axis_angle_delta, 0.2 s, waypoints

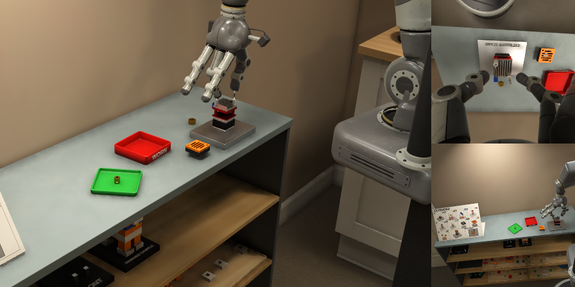R 444 222 135, -1 4 -100, -18 98 4, 50, tips 0 -38 176, 30 125 157, 0 35 178, -30 125 157. Camera -645 1317 757, 64 -63 -45, -68 -73 6

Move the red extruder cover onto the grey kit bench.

position: 0.0 0.0 -2.7; rotation: -0.53 -0.47 0.70 0.7; gripper: 5.0; thumb: 0.0 0.0 0.0; index: 0.0 0.0 0.0; middle: 0.0 -0.1 0.0; ring: 0.0 0.0 0.0
